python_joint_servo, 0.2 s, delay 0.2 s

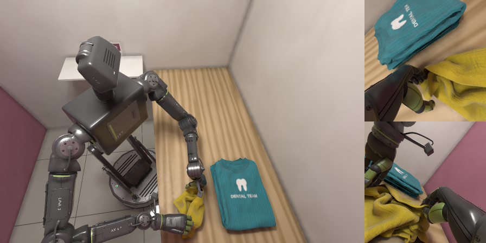R joints 47 50 -78 101 -21 -19 86, 548 -123 83, 48 31 -82, 70 44 57, 0, tips 14 50 120, 22 58 126, 3 56 124, -13 51 122, -28 53 109. L joints 45 12 -56 85 30 -101 97, 482 36 33, -26 -33 -91, -65 -63 42, 59, tips 15 -10 124, 22 -85 125, 4 -83 125, -12 -84 122, -27 -87 109. Torso joints 462. Base. Camera 510 -233 1020, -27 50 -82, 82 57 7
right.servo_j([0.822, 0.874, -1.363, 1.757, -0.364, -0.331, 1.501])
right.gripper.move(0.000)
right.move_thumb(0.014, 0.050, 0.120)
right.move_index(0.022, 0.058, 0.126)
right.move_middle(0.003, 0.056, 0.124)
right.move_ring(-0.013, 0.051, 0.122)
right.move_little(-0.028, 0.053, 0.109)
left.servo_j([0.784, 0.215, -0.974, 1.486, 0.527, -1.762, 1.687])
left.gripper.move(0.059)
left.move_thumb(0.015, -0.010, 0.124)
left.move_index(0.022, -0.085, 0.125)
left.move_middle(0.004, -0.083, 0.125)
left.move_ring(-0.012, -0.084, 0.122)
left.move_little(-0.027, -0.087, 0.109)
torso.move(0.462)
base.move(0.000, 0.000, 0.000)

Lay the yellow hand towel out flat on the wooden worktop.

right.move_thumb(0.021, 0.078, 0.102)
right.move_index(0.020, 0.033, 0.114)
right.move_middle(0.005, 0.045, 0.119)
right.move_ring(-0.013, 0.052, 0.122)
right.move_little(-0.028, 0.054, 0.109)
left.servo_j([0.789, 0.230, -0.963, 1.468, 0.536, -1.745, 1.662])
left.gripper.move(0.061)
left.move_index(0.021, -0.085, 0.125)
left.move_middle(0.004, -0.087, 0.125)
